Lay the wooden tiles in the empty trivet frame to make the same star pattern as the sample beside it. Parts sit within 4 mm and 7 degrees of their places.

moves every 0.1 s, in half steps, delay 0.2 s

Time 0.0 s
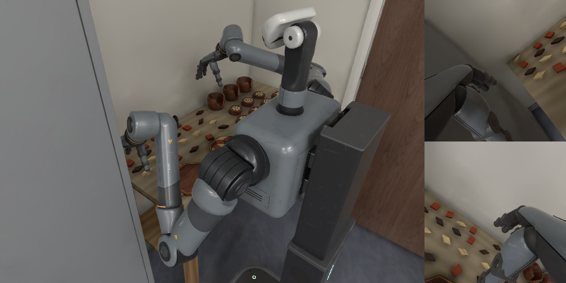C537 R494635537500600500425500567096t517487622i529606624m506607625r482607621e596626522 L435658432500600500575500434096t517513622i529394623m506393625r482393621e473681367

hold
L506500506500502500500e508504510
L516502516500508500500e513506520
L534506534500516500500e514506522
L555508554500524500500
L569510567500532500500
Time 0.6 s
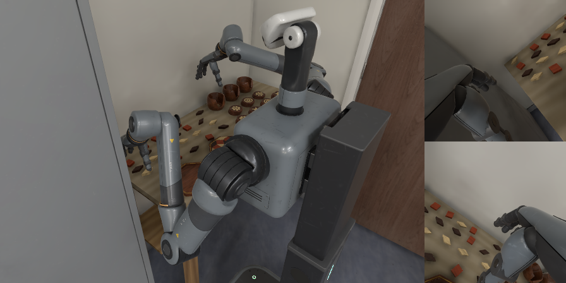C537 R494635537500600500425500566096t517487622i529606624m506607625r482607621e596626522 L439659436500600500571500430096t517513622i529394623m506393625r482393621e475682370

L576512575500536500500
L578508576500536500500
L582502574500536500500
L581492567502538499500e481486536
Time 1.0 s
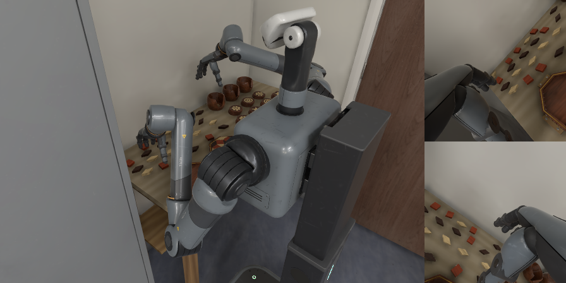C537 R494635537500600500425500567096t517487622i529606624m506607625r482607621e596626522 L452661449500600500554500416096t517513622i529394623m506393625r482393621e476682374

L581480560502538499500e469480540
L582464549502536499500e460470547
L582448541501536497500e456460556
L579438532499536498500e448448559
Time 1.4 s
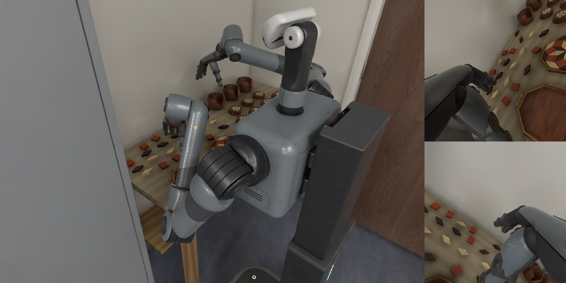C537 R494635537500600500425500567096t517487622i529606624m506607625r482607621e596626522 L472657464499600500525500403096t517513622i529394623m506393625r482393621e470678385

L574434526502534499500e441436555
L558444518502526499500e445440542
L540462510501516497500e459452525
L521480505501508497500e475470512
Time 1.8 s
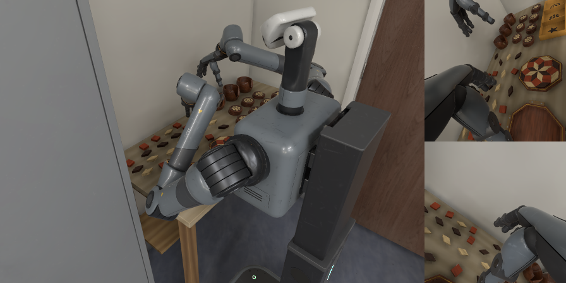C537 R494635537500600500425500567096t517487622i529606624m506607625r482607621e596626522 L488645470499600500501500400096t517513622i529394623m506393625r482393621e458665397

hold
L499498498
hold
hold
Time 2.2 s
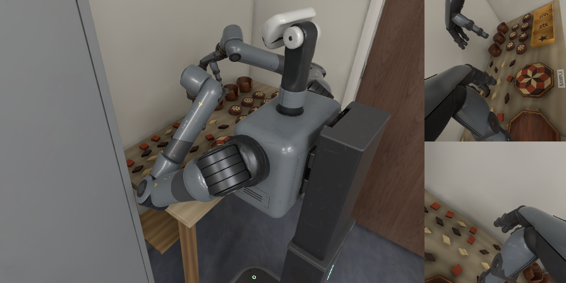C537 R494635537500600500425500566096t517487622i529606624m506607625r482607621e596626522 L490642471500600500498500400096t517513622i529394623m506393625r482393621e455661398

B495500500
B483500500
L504498498 B468500500
B455500500
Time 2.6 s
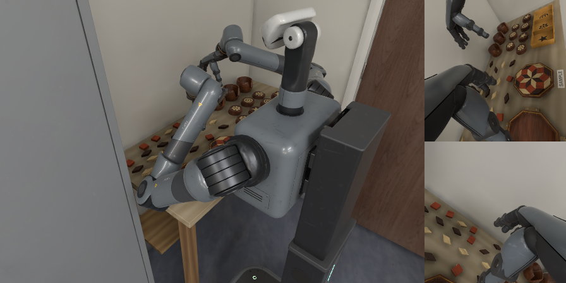C537 R495636536500600500425500566096t517487622i529606623m506607625r482607621e598626520 L491643470500600500498500400096t517513622i529394623m506393625r482393621e457662396

B447500500
B445500500
B448500500
B458500501
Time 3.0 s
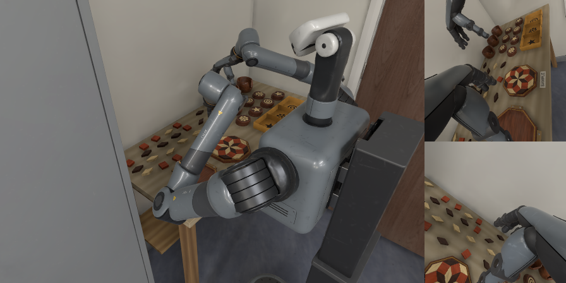C537 R513635521499600500425499566096t517487622i529606623m506607625r482607621e614626506 L509642454500600500498500400096t517513622i529394623m506393625r482393621e473661382

B472500501
B487500500
B498500495
B501500486
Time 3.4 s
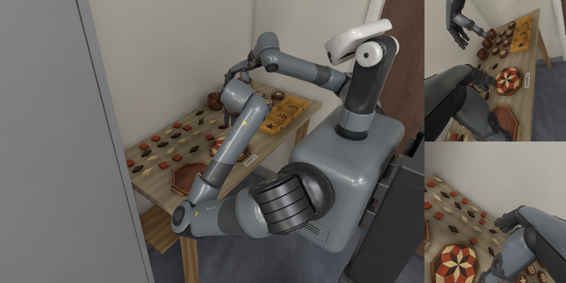C537 R523635511499600501425499566096t517487622i529606623m506607625r482607621e624626497 L519642445500600500498500400096t517513622i529394623m506393625r482393621e483661373

B501500474
R506498499 B500500463
B500500453
R506498499 B500500444
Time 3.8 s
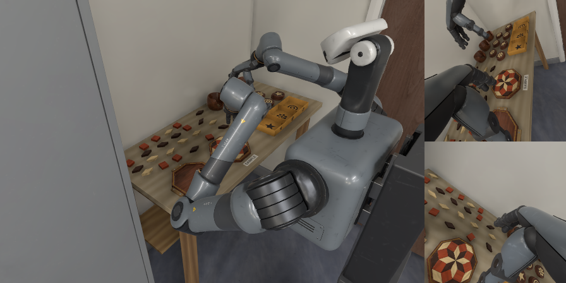C537 R531635516500600500430500571096t517487622i529606623m506607625r482607621e632626495 L522642450500600500492500400096t517513622i529394623m506393625r482393621e483661380

L501500502500502500500 B500500438
R499502503 B500500432
B500500427
B500500422
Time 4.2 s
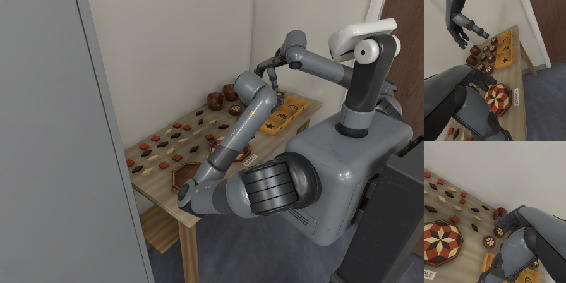C537 R554635523500600500442500581096t517487622i529606623m506607625r482607621e647626487 L536642459500600500475500403096t517513622i529394623m506393625r482393621e485661393

R504498498 B500500420
L502500499 B500500419
B500500421
B500500423
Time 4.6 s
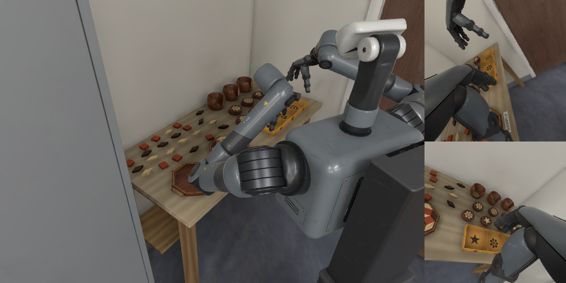C537 R595635525500600500465500594096t517487622i529606623m506607625r482607621e677626464 L560642468500600500451500413096t517513622i529394623m506393625r482393621e495661420

B500500427
B500500432
B500500440
B500500448
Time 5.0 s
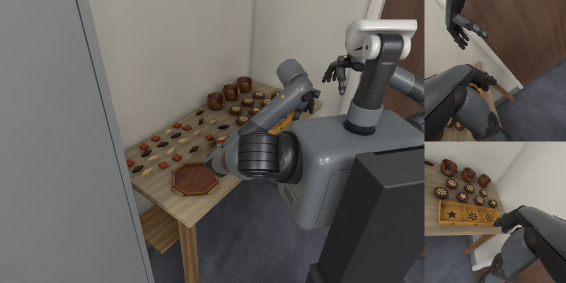C537 R624635520500600500484500599096t517487622i529606623m506607625r482607621e692626446 L579642471500600500435500424096t517513622i529394623m506393625r482393621e504661435

R496500500 B500500457
B500500467
L496500500 B500500478
B500500488
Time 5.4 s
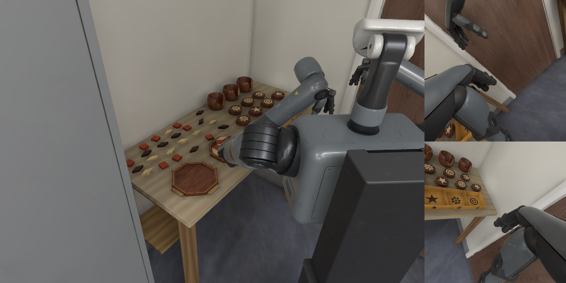C537 R647635511500600500500500600096t517487622i529606623m506607625r482607621e703626425 L595642470500600500423500436096t517513622i529394623m506393625r482393621e517661448

R496500502 L496500500500498500500 B502500497
B510500501
L499500503 B521500501
R499502507 B531500501
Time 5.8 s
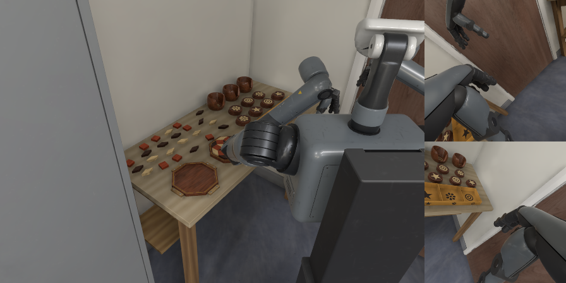C537 R650635511500600501502499600096t517487622i529606623m506607625r482607621e704626425 L596642471500600500423500437096t517513622i529394623m506393625r482393621e518661451

B541500500
B550500500
B557500500
R499502503 B561500500
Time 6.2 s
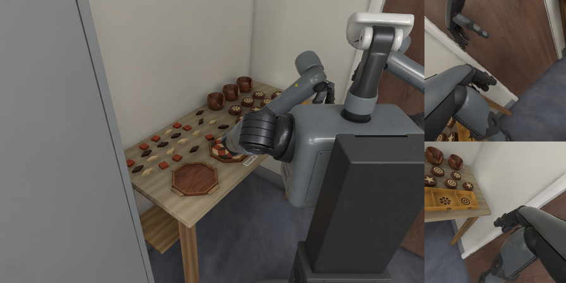C537 R650635528500600501502499600096t517487622i529606623m506607625r482607621e704626442 L596642488500600500423500436096t517513622i529394623m506393625r482393621e518661468

B565500500
B567500500
B567500501
B565500501
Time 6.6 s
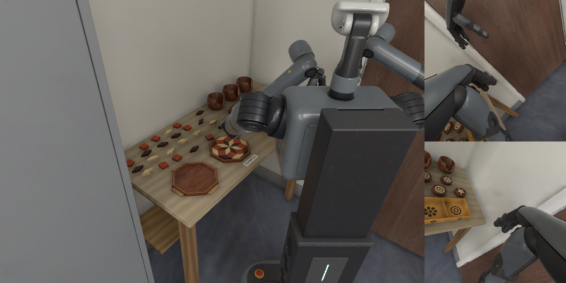C537 R650635552500600501502499600096t517487622i529606623m506607625r482607621e704626462 L597642512500600500423500436096t517513622i529394623m506393625r482393621e519661488

B561500500
B555500500
B548500500
B539500500
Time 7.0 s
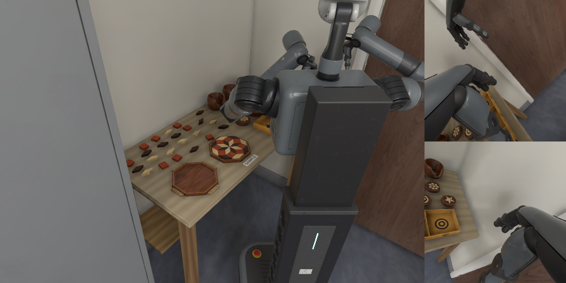C537 R650636581500600500502500600096t517487622i529606623m506607625r482607621e705626491 L597642541500600500423500436096t517513622i529394623m506393625r482393621e519661516

B530500500
B520500500
B509500500
B502500503
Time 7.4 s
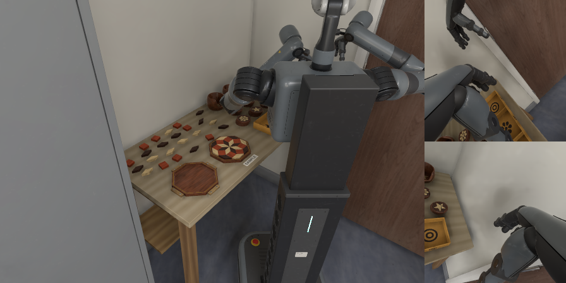C537 R650636598500600500502500600096t517487622i529606623m506607625r482607621e705626510 L597643558500600500423500436096t517513622i529394623m506393625r482393621e519661536

B499500508
B500500516
B500500523
B500500530
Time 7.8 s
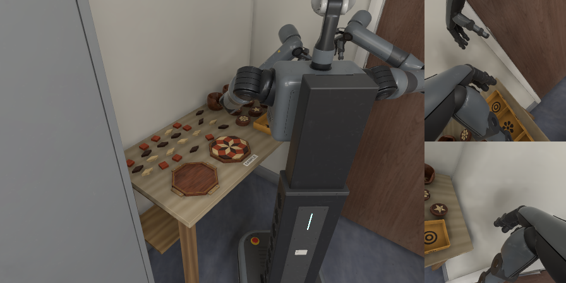C537 R647635598500600501500499600096t517487622i529606623m506607625r482607621e704626513 L595642557500600500424500435096t517513622i529394623m506393625r482393621e518661535

R496500502 L496500502 B500500537
R496498497 B500500543
B500500548
B500500553
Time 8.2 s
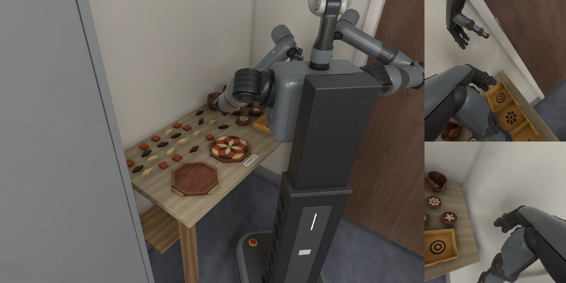C537 R632635605500600500489500599096t517487622i529606623m506607625r482607621e697626526 L585642558500600500432500427096t517513622i529394623m506393625r482393621e510661528

B500500558
R498500501 B500500564
L497500499 B500500568
B500500572
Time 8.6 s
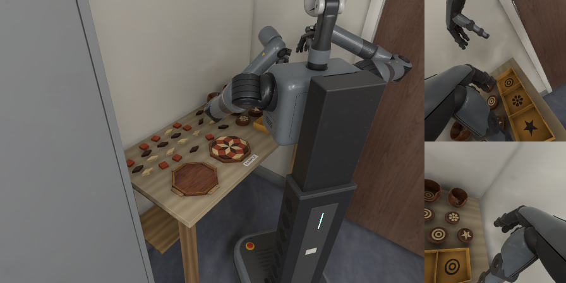C537 R606635611500600500472500596096t517487622i529606623m506607625r482607621e684626544 L568642557500600500445500416096t517513622i529394623m506393625r482393621e499661514

B500500575
B500500579
R498500501 B500500582
B500500584
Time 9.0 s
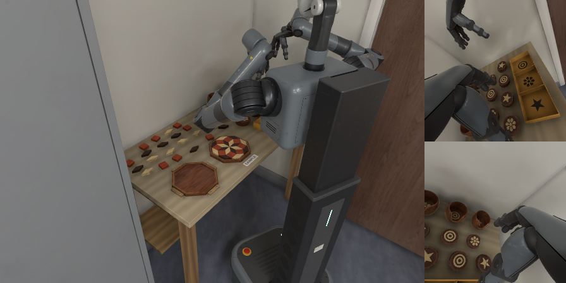C537 R572635612500600500451500587096t517487622i529606623m506607625r482607621e663626565 L546642551500600500465500406096t517513622i529394623m506393625r482393621e490661494

B500500585
B500500586
B500500586
B500500586
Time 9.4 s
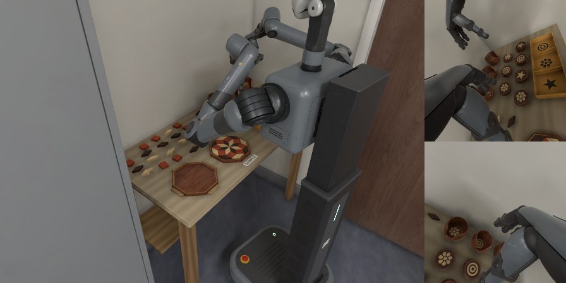C537 R534635604500600500431500572096t517487622i529606623m506607625r482607621e634626581 L525642538500600500490500401096t517513622i529394623m506393625r482393621e484661469

B500500585
B500500583
B500500581
B500500578
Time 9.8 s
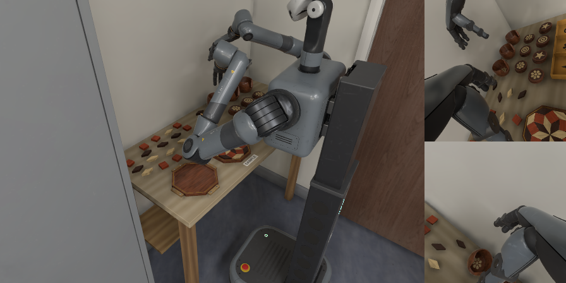C537 R504635590500600500417500555096t517487622i529606623m506607625r482607621e610626589 L509642523500600500512500401096t517513622i529394623m506393625r482393621e485661449

B500500575
B500500571
B500500567
R503498501 B500500563
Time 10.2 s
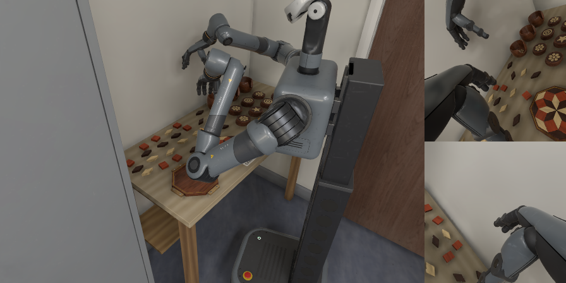C537 R473635565500600500405500532096t517487622i529606623m506607625r482607621e572626591 L496642502500600500537500407096t517513622i529394623m506393625r482393621e492662422

B500500557
R503500501 B500500551
B500500545
L501500502 B500500539
